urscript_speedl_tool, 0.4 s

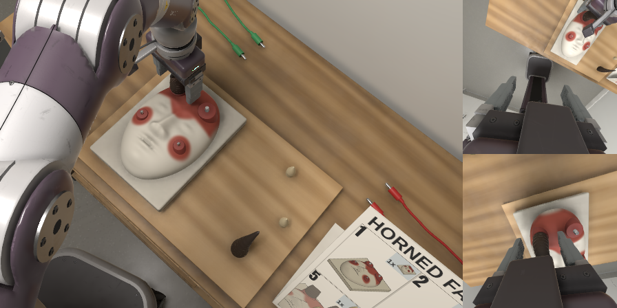R -54 754 419, -1 100 0, 70 0 -71, 71. L -281 492 300, 0 100 0, 91 0 -42, 94. Base. Camera 857, 6 94 35, 100 -6 0

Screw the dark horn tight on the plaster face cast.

speedl(in_tool([0.000, 0.000, 0.000, 0.00, -0.01, -1.98]), a=5) # right
rq_move(63) # right
speedl(in_tool([0.000, 0.000, 0.000, 0.00, 0.00, 0.00]), a=5) # left
rq_move(0) # left
set_base([0.000, 0.000, 0.000])
